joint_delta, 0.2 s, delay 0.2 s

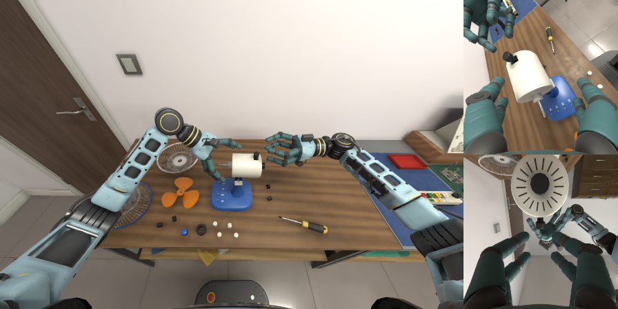R joints 37 51 -40 88 -36 68 4, 497 -130 317, 1 100 -7, -100 1 0, 33, tips 19 -25 131, 19 25 131, -19 25 131, -19 -25 131. L joints 43 24 -34 103 77 -91 18, 470 14 284, 0 -67 -74, -82 43 -39, 109, tips 19 63 131, 19 -63 131, -19 -63 131, -19 63 131. Torso joints 781. Base. Head 0 47. Camera 134 -1 681, 68 0 -73, 0 -100 0

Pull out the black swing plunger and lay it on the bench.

R499501500501500500500500t500500500i500500500m500499500r500500500 L536458534419510477802501t500500500i500500500m500500500r500500500 B500500500
